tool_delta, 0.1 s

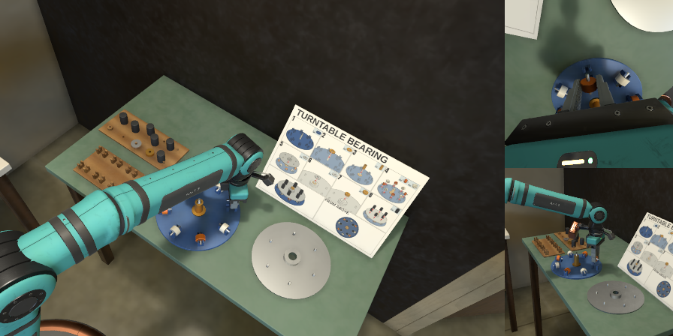R 80 979 585, 0 100 0, 12 0 -99, 27. Camera 1847, 11 81 58, 99 -14 0

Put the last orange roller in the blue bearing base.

R500500513500500500473
